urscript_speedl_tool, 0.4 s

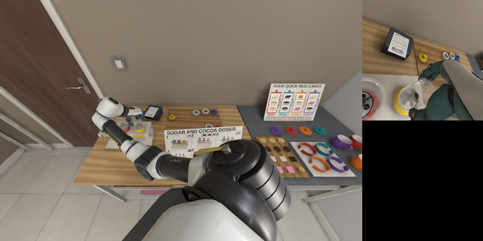R -268 540 499, 1 100 0, 54 0 84, 54, tips 16 12 124, 25 81 125, 7 82 125, -10 43 56, -22 42 51. Base. Head -49 47. Camera 757, 0 73 68, 100 0 0

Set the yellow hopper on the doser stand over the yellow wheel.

speedl(in_tool([-0.003, 0.000, 0.000, 0.01, -0.01, -2.09]), a=5)
rq_move(85)
set_thumb([-0.002, -0.010, 0.000])
set_index([-0.002, 0.007, 0.000])
set_middle([0.000, 0.006, 0.000])
set_ring([0.001, -0.005, 0.020])
set_little([0.000, -0.004, 0.015])
set_base([-0.001, -0.001, -0.001])
set_head([0.00, 0.00])
